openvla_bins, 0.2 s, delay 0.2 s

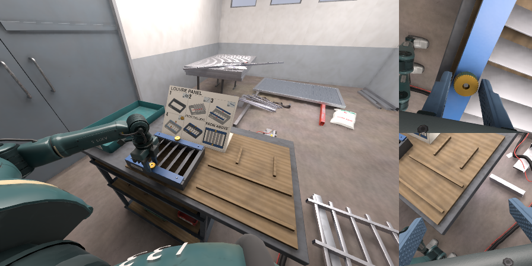R 473 144 223, -28 16 95, 93 -18 31, 110. L -205 138 571, 0 79 61, 29 -58 76, 37. Base. Camera 539, 0 -79 -61

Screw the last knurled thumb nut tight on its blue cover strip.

128 128 128 128 128 128 255 128 128 128 128 153 147 56 128 128 128
